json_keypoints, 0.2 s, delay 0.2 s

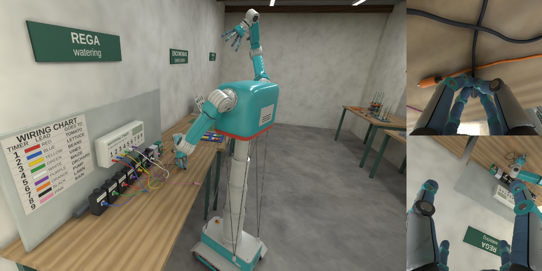R 288 -182 874, 57 28 -77, -26 95 15, 126, tips 0 -73 123, 72 0 123, 0 72 123, -72 0 123. L 352 211 21, -24 1 -97, 64 -75 -17, 6, tips 0 5 122, 9 0 123, 0 -14 125, -12 0 125. Base. Camera -548 1145 777, 57 -74 -36, -78 -63 5
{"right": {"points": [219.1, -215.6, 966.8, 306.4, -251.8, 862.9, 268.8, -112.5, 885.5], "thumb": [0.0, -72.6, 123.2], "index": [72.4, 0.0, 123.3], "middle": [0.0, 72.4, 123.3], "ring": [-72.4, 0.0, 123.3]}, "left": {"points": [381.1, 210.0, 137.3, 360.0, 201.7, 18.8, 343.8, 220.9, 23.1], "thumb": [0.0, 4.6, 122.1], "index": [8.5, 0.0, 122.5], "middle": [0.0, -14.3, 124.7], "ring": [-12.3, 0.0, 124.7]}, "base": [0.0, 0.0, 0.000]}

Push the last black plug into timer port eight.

{"right": {"points": [218.5, -215.7, 966.9, 305.9, -252.0, 863.1, 268.3, -112.6, 885.5]}, "left": {"points": [380.7, 209.2, 163.7, 357.8, 202.9, 45.6, 345.1, 218.0, 49.0], "thumb": [0.0, -16.7, 105.5], "index": [-22.8, 0.0, 96.7], "middle": [0.0, 21.6, 95.7], "ring": [22.7, 0.0, 95.6]}}
